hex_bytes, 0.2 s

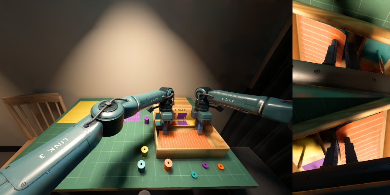R 286 431 365, 1 95 -30, 1 -30 -95, 15. L 99 431 362, 0 95 -31, -1 31 95, 18. Base. Head -1 31. Camera 1259, 0 52 86, 100 0 0

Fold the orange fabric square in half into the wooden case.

8047E37DC875801802D217FB8257E779D7FF803D23800800800800800
